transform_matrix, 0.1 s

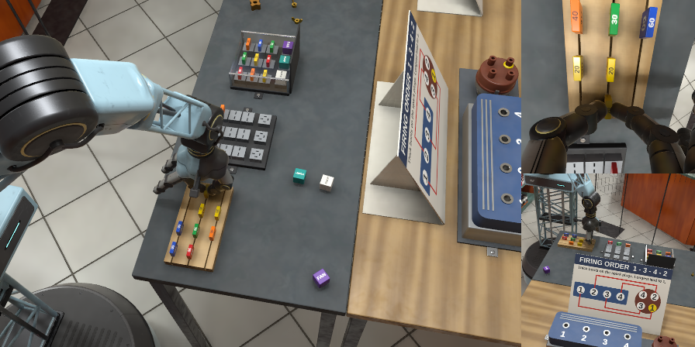R 457 430 50, -8 -1 -100, -100 -5 8, 2, tips 0 -13 175, 30 113 166, 0 12 177, -30 110 168. Camera 795 -154 1177, -17 49 -85, 97 24 -5
matrix: 0.051 -0.996 -0.076 0.457 -0.999 -0.051 -0.006 0.430 0.002 0.076 -0.997 0.050; gripper: 0.002; thumb: 0.000 -0.013 0.175; index: 0.030 0.113 0.166; middle: 0.000 0.012 0.177; ring: -0.030 0.110 0.168

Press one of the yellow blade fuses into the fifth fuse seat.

gripper: 0.000; thumb: 0.000 0.007 0.164; index: 0.030 0.105 0.171; middle: 0.000 -0.019 0.160; ring: -0.030 0.102 0.173
